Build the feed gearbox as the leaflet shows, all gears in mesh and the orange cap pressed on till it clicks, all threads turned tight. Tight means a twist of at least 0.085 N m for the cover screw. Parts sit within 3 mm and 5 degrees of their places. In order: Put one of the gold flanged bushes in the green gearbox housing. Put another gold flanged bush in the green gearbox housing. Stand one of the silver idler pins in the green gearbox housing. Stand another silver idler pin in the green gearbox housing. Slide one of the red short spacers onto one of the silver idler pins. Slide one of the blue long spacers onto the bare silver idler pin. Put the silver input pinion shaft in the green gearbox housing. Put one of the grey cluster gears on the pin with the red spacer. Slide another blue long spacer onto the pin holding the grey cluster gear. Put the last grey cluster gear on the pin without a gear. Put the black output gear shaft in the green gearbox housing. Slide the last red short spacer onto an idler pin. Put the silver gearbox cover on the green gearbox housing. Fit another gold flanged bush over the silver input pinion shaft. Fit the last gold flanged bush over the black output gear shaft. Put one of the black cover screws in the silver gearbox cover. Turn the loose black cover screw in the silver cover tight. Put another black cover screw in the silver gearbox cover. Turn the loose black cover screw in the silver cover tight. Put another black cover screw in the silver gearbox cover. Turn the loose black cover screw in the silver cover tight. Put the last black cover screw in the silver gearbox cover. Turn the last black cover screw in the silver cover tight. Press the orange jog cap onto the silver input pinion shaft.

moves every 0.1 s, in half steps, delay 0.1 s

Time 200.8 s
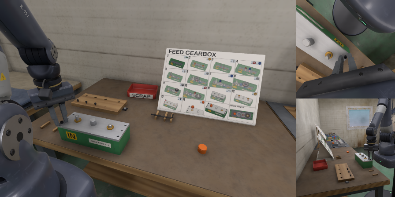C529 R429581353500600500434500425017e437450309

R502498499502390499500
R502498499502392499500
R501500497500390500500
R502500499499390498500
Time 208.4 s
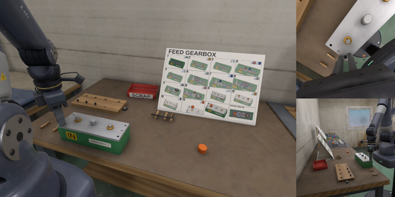C529 R428582353500600500574500433017e437450310

R502500499500390500500
R502500499500418500483
R500500500502462499500
hold
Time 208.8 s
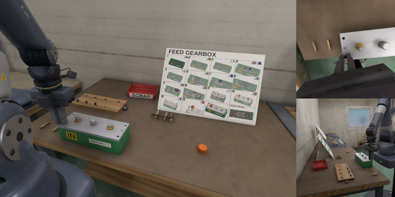C529 R429582353500600500600500494009e437450310

R500500500500498500500
R500500500500524500500
R500500500501570502500
R500500500501600502500
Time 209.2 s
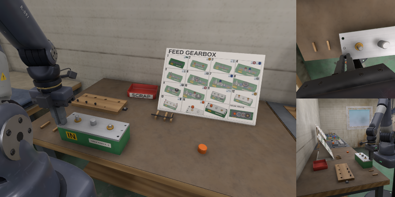C529 R429582353500600500599500489009e437450310

R500500500500610500500
R500500500500610500500
R502500499501608502500
R502502499501608502500
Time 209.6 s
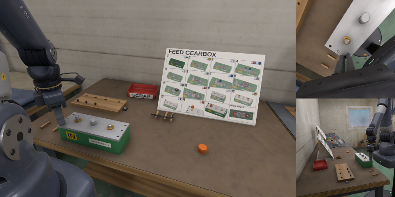C529 R428582353500600500562500422009e437450310

R502502499500610500500
R501504497500610500500
R501504497499610503500
R501504497499608503500
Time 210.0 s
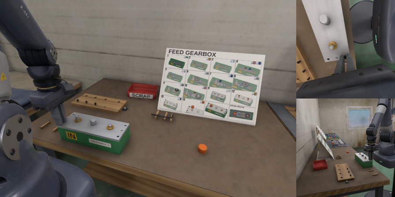C529 R428582353500600500474500403009e437450310

R501506497500608500500
R501506497500608500500
R501506497500610500500
R501506497500610500500
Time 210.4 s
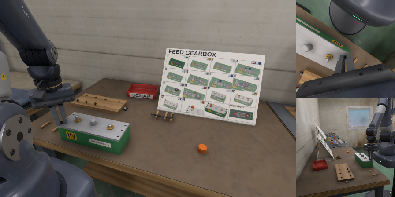C529 R429582353500600500411500454009e437450310

R501506497501608502500
R499506496501608502500
R499506496498610501500
R499506496499610503500
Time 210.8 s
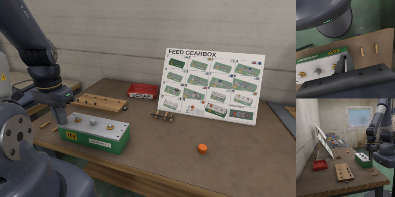C529 R429582353501600500406500534009e437450310

R499506496501610502500
R499506498501610502500
R499506498501608502500
R499506498501610502500
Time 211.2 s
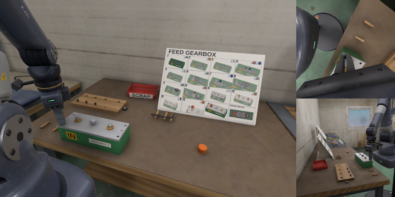C529 R429582353500600500463500593008e437450310

R499506498501608502500
R499506498501608502500
R499506498500610500500
R499506498500612500500
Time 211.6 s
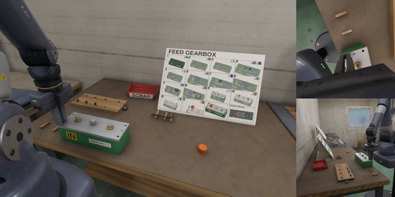C529 R429582353500600500542500591009e437450310

R499506498501610502500
R499504498501586502500
R499502498500542500500
R499500498
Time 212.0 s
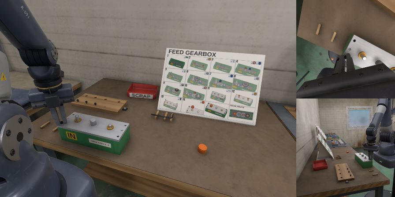C529 R429582353500600500589500546009e437450310

hold
hold
R499500498500500500511
hold
hold
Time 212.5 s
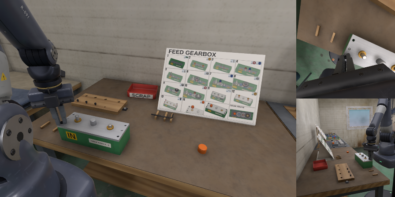C529 R429582353500600500591500541009e437450310

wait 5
R502500499
hold
hold
R503478501500498500500
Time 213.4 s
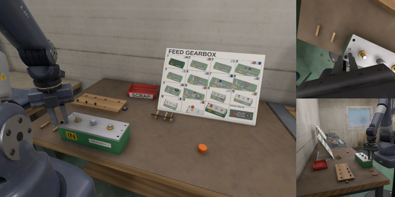C529 R428582353500600500591500541020e437450310

R503458508500492500500
R507458531500474500500
R514470556500456500510
R519484574500444500500
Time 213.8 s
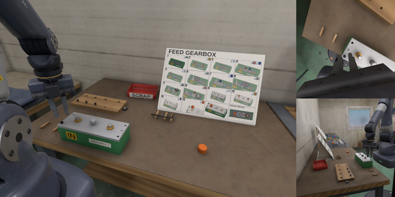C529 R429575358500600500584500554020e438449305

R519494580500438500500
R520502582500434500500
R519508580500434500500
R520514582502434499500
